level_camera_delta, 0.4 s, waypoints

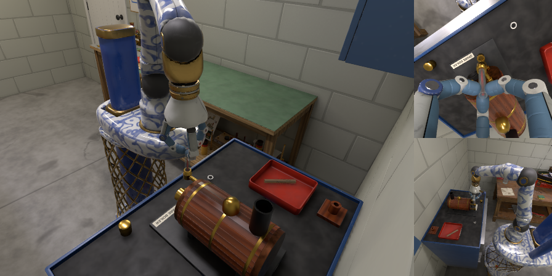R -27 357 452, 5 100 0, 98 -5 -19, 7, tips 0 -12 132, 10 6 131, -9 5 131. Base. Camera 540, 3 57 82, 100 -5 0

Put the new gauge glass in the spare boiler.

R500511500500500500496t500516487i481487482m521489480 B500500500
